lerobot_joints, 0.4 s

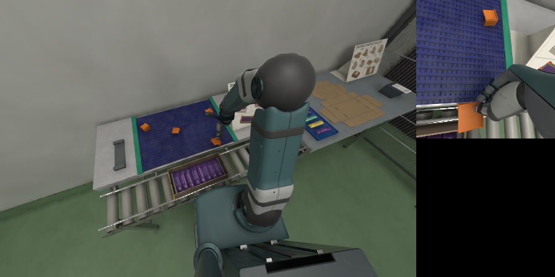R joints -3 20 125 27 29, 456 52 953, -42 27 -87, 80 -34 -50, 0, tips 16 40 124, 21 55 125, 4 50 125. Torso joints 668. Base. Head -7 56. Camera 10 164 1607, 56 -7 -83, -12 -99 0
{"j1.pos": -3.3, "j2.pos": 20.1, "j3.pos": 124.7, "j4.pos": 27.0, "j5.pos": 28.8, "grip.pos": 0, "thumb_x.pos": 15.7, "thumb_y.pos": 39.7, "thumb_z.pos": 124.1, "index_x.pos": 21.1, "index_y.pos": 55.3, "index_z.pos": 124.7, "middle_x.pos": 4.4, "middle_y.pos": 50.1, "middle_z.pos": 125.1, "t1.pos": 667.6, "forward.pos": 0.0, "left.pos": 0.0, "turn_left.pos": 0.0, "pan.pos": -6.9, "tilt.pos": 55.9}

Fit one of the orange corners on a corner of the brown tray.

{"j1.pos": -3.0, "j2.pos": 16.9, "j3.pos": 134.7, "j4.pos": 22.3, "j5.pos": 34.1, "grip.pos": 0, "thumb_x.pos": 15.0, "thumb_y.pos": 48.1, "thumb_z.pos": 121.2, "index_x.pos": 20.6, "index_y.pos": 50.5, "index_z.pos": 122.9, "middle_x.pos": 4.8, "middle_y.pos": 46.3, "middle_z.pos": 123.1, "t1.pos": 667.6, "forward.pos": 0.0, "left.pos": 0.0, "turn_left.pos": 0.0, "pan.pos": -6.9, "tilt.pos": 55.9}
